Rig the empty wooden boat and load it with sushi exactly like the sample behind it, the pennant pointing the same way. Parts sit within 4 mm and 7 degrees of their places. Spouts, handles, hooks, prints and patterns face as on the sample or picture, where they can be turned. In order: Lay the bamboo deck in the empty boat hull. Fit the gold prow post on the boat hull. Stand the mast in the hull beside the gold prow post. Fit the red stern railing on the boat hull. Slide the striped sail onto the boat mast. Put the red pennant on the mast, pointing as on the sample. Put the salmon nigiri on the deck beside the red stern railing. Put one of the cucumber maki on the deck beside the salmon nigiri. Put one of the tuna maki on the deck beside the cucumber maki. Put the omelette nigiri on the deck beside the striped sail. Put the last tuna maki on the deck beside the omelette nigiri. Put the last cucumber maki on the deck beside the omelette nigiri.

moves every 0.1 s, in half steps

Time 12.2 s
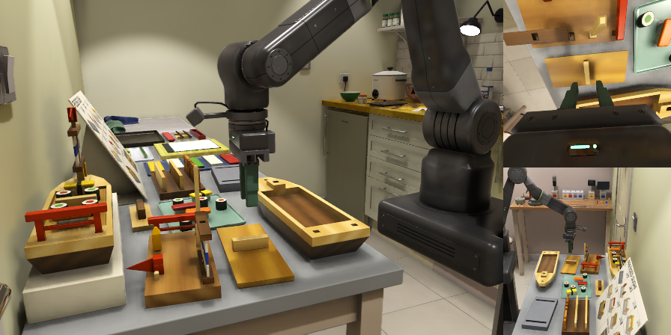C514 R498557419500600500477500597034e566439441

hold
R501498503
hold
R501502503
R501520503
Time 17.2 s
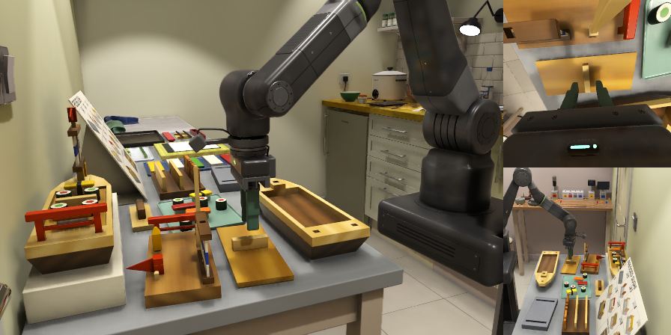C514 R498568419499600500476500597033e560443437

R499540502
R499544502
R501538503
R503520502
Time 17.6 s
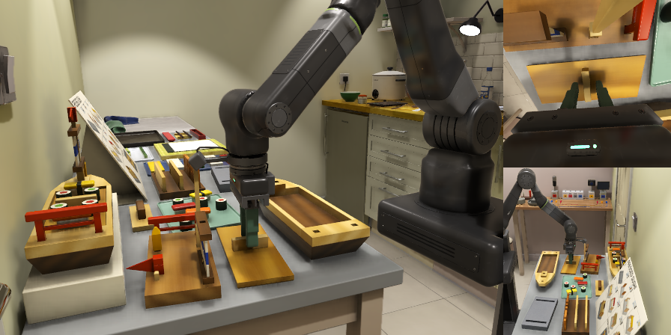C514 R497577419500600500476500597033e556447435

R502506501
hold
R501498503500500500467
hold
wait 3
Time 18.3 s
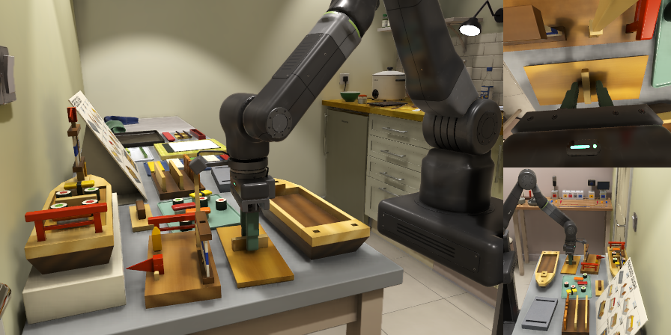C514 R497577419500600500476500597033e555447434

R502500501
hold
hold
R502498501
R502486501
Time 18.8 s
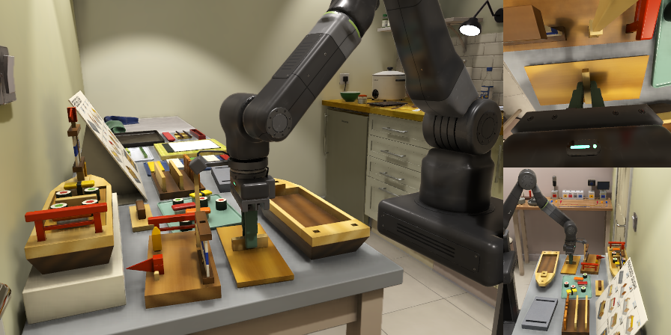C514 R497577419500600500476500597013e555447434

R502470501
R502450504
R507436509
R518426520500498500500
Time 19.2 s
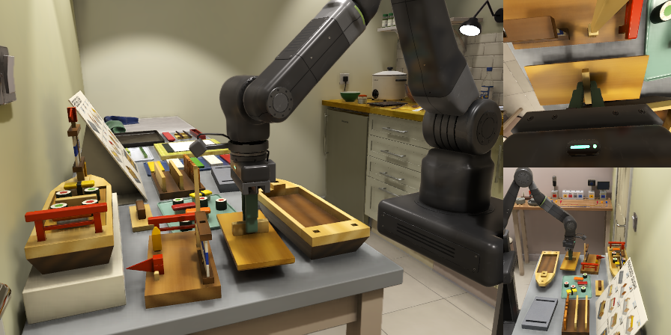C514 R498568420499600500476500597013e561443438

R533426534500496500500
R548444552500494500500
R560468564500494500500
R565486570500494500500
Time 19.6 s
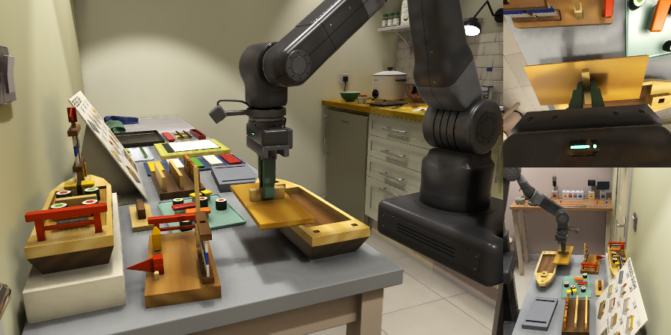C514 R508556430499600500473500596013e573434447

R565494570500492500500
R564502569501492498500
R561508562501494498500
R543514545500496500500
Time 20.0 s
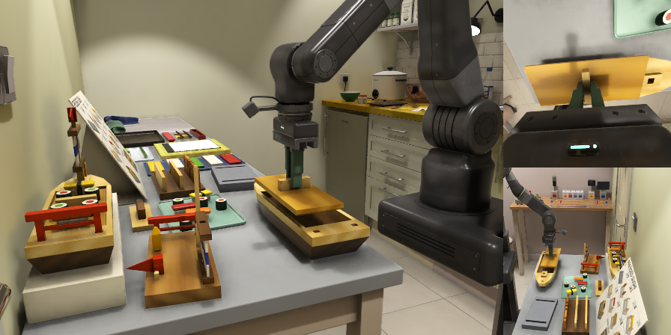C514 R521557444500600500468500595013e583429454

R524516526500498500500
R510510511
hold
hold
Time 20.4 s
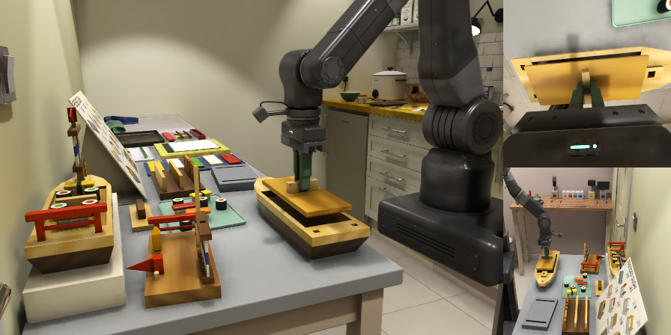C514 R524559447500600500467500594013e583429455

hold
R499510502500498500500
R496522502
R497528501500498500500
R502530501
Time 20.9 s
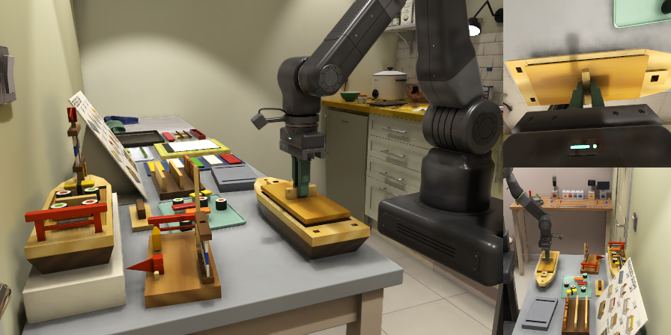C514 R524563447500600500466500594013e579431454

R503526502
R501522503
R501512503
hold
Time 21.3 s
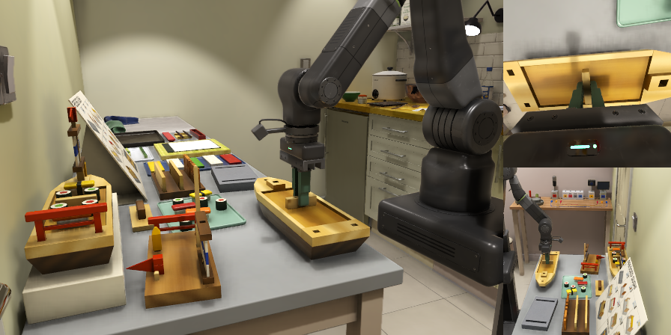C514 R524568447500600500465500594013e575432452

hold
R502500501
R502500501500500500514
hold
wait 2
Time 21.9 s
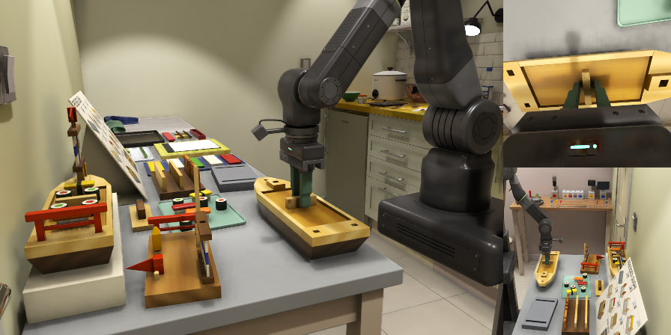C514 R524568447500600500465500594027e575432452

R502494501
R502472501
R497450501500498500500
R479446497500486500500
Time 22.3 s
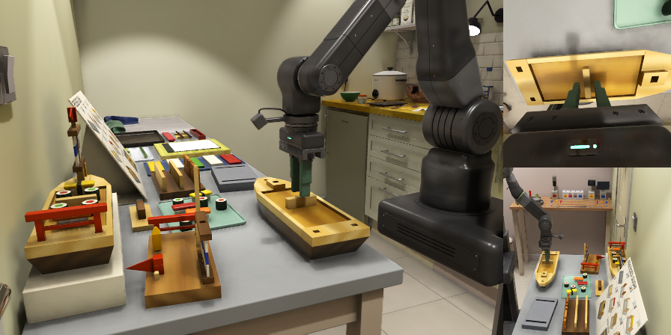C514 R523561447500600500464500593027e580430454

R455458489500474500503
R442474484500468500500
R439486485500466500500
R438490486500464500500
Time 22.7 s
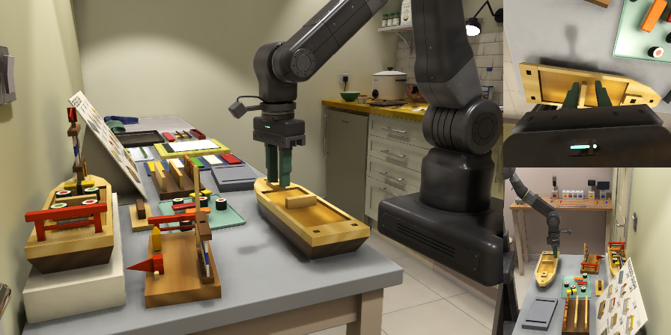C514 R510556444500600500442500582030e577431453

R437492485500464500500
R438492484499464502500
R439492485499466502500
R439492485500466500500
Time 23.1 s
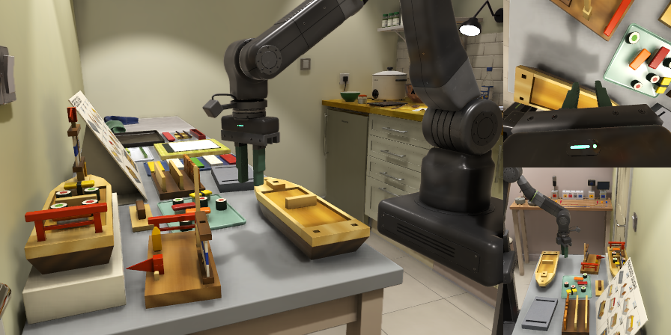C514 R497554440500600500423500564030e568435451

R438492484500464500500
R438492484500464500500
R439492485499464502500
R439492485499464502500
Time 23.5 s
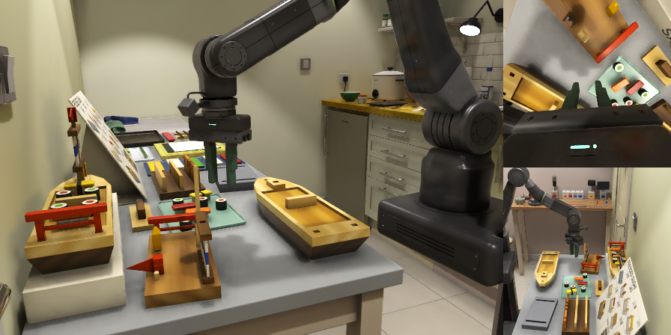C514 R483553436500600500408500540030e559441448

R439492482502466501500
R441492478502466501500
R444494473499464502500
R448494466499464502500
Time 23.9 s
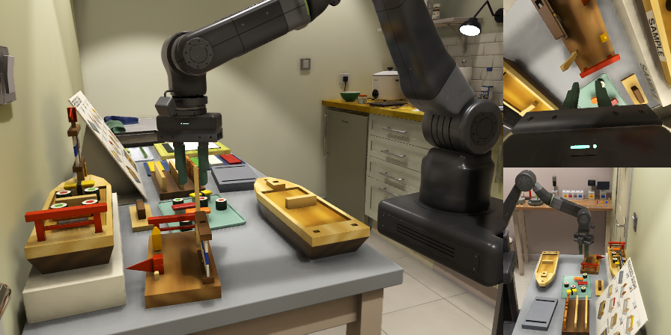C514 R470551431500600500401500515030e551447445

R451496457500464500500
R456498448500464500500
R460506443500466500500
R465526446499468502500
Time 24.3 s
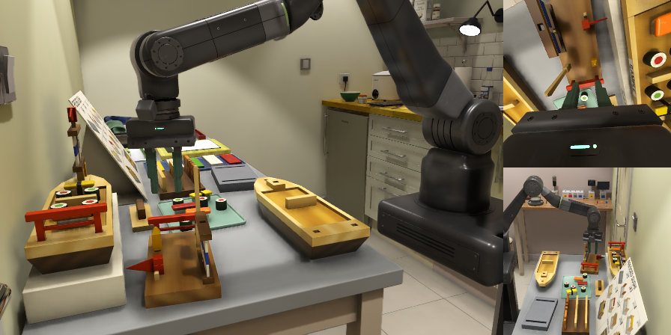C514 R460552420500600501401500488030e544455439

R469546454499472502500
R483550471500484500500
R493540489500494500500
R500520500
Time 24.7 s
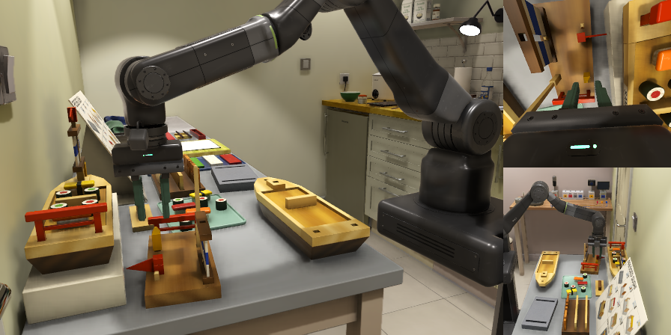C514 R456562414500600501403500477030e538463434

hold
hold
hold
R501514503
R498530503
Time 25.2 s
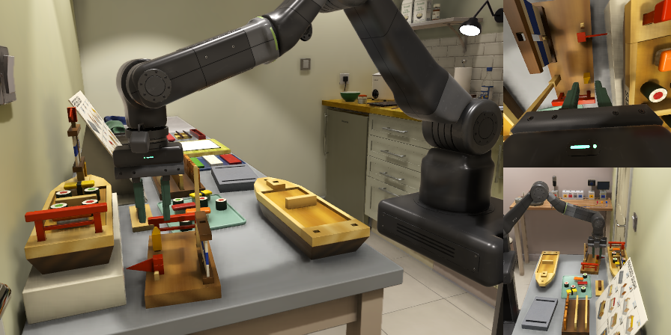C514 R456563414500600500403500478030e538463434

R499540502
R501538503
R503534502
R502526501
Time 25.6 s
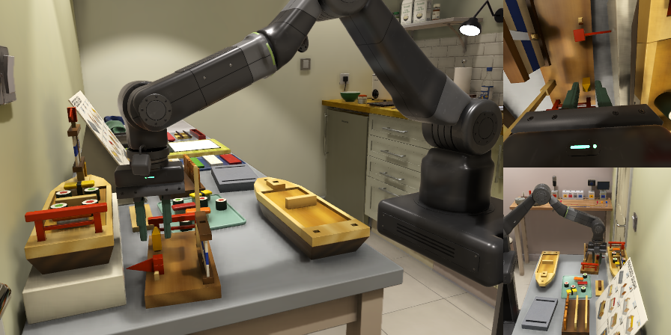C514 R456572414500600501403500478030e535467433

R502514501
hold
hold
R502498501500498500470
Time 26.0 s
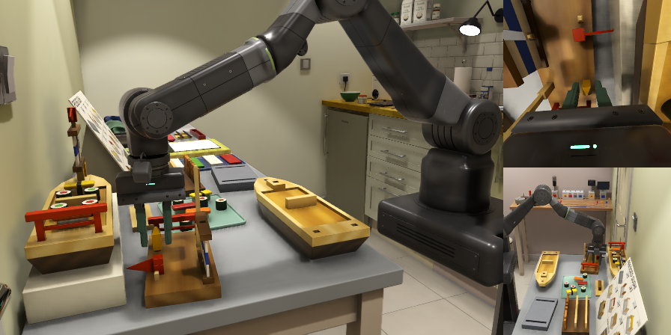C514 R456574414500600500403500478030e534468432

hold
hold
hold
hold
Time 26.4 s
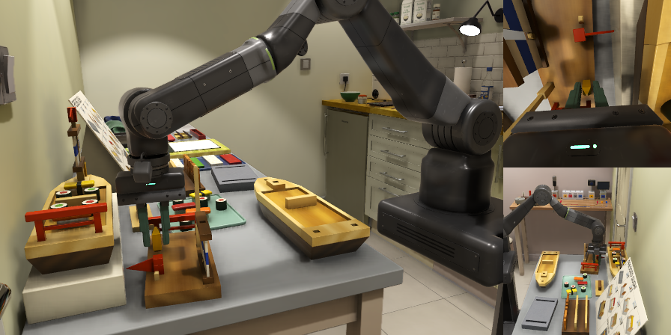C514 R456574414500600501403500477014e534468432

hold
R501494503
R501470503
R502440504499502502500
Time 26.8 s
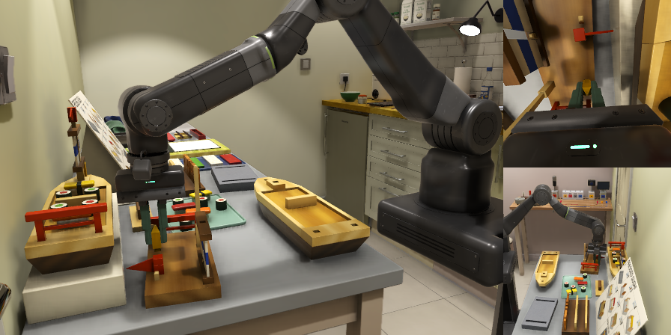C514 R456571414500600501403500477014e535467433

R505414510499506502500
R510406522500510500500
R516422547501520498500
R524448568500530500500
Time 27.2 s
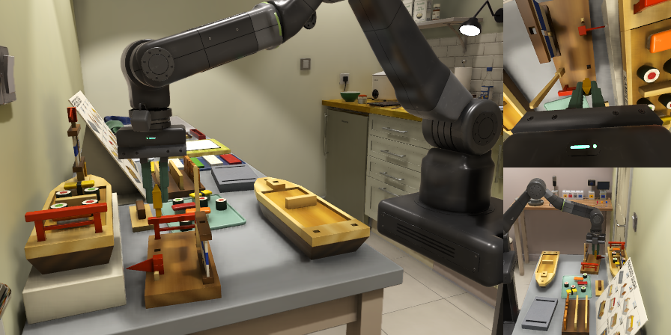C514 R458554420499600501401500485014e541457438

R529476580498534499500
R529494583500536500500
R528502582500538500500
R529504580500536500500
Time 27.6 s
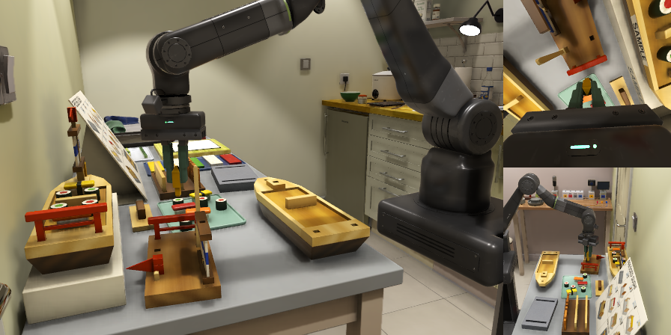C514 R464551437499600500401499512014e547450447

R531504581501536498500
R531504581500536500500
R534504579500536500500
R538502576500536500500
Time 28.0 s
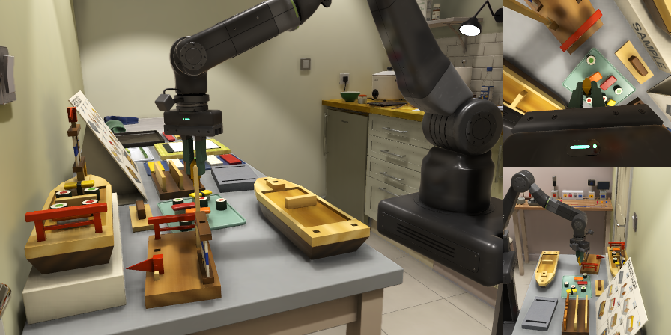C514 R471552454500600500408500539014e550445455

R544502571500538500500
R550504568500538500500
R554504565501536498500
R560504564501536498500
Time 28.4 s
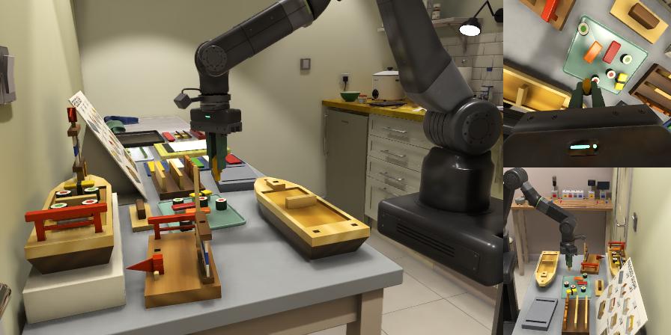C514 R481553469500600500422500563014e556440462

R562504560502536501500
R562502560502536501500
R562502560500536500500
R562504560500536500500
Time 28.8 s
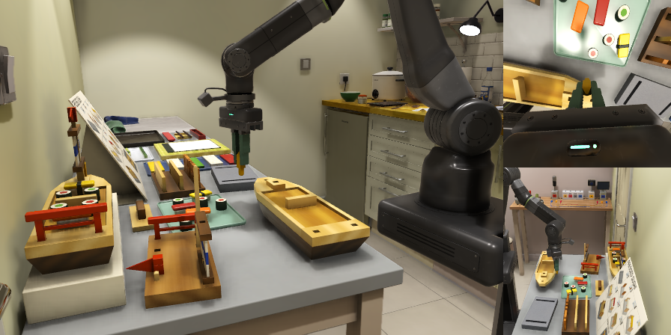C514 R494554482499600500442500582014e564436467

R563508559500536500500
R559512554501534498500
R543518542501526498500
R527520525500516500500
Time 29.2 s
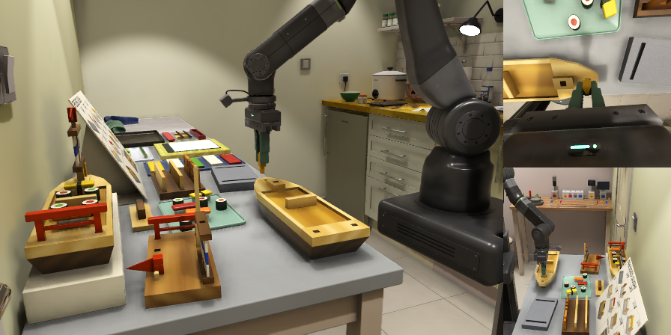C514 R506557493500600500463500593014e569433472

R513514513
hold
hold
hold
hold
